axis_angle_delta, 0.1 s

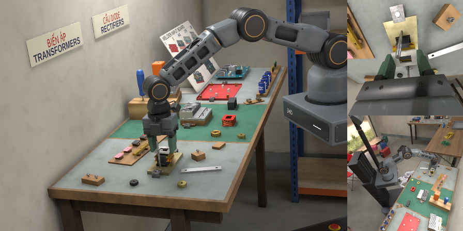R 654 27 62, 0 -1 -100, -82 57 0, 51. Base. Camera 948 1360 644, -23 -91 -33, -95 28 -10

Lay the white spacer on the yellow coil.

position: 0.0 0.0 -0.1; gripper: 4.6
base: 0.0 0.0 0.0
